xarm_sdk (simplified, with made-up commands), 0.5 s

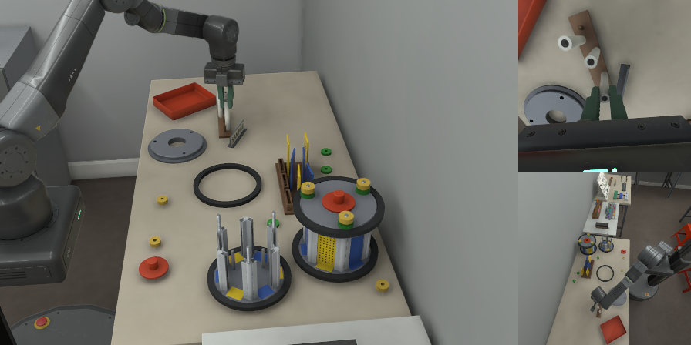R 541 464 97, 0 0 -100, 98 -21 0, 13. Base. Camera 545 -994 903, 5 81 -59, 100 -7 -2
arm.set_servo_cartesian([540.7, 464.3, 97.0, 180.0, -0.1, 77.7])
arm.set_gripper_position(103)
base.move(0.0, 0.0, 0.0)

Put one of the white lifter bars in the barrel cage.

arm.set_servo_cartesian([542.8, 448.7, 148.0, 180.0, -0.1, 76.7])
arm.set_gripper_position(3)
base.move(0.0, -0.1, 0.0)
